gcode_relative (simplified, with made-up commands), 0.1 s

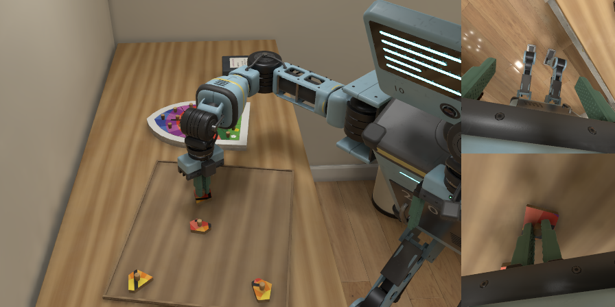R 397 -501 32, 1 0 -100, -100 8 -1, 11. L 350 107 289, 0 0 -100, 0 -100 0, 110. Base. Camera 1004 322 915, -52 -61 -60, -76 66 -1

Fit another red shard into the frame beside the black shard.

T1 G91 G1 X0.0 Y0.0 Z9.8 A0.0 B0.0 C0.0 S7.0
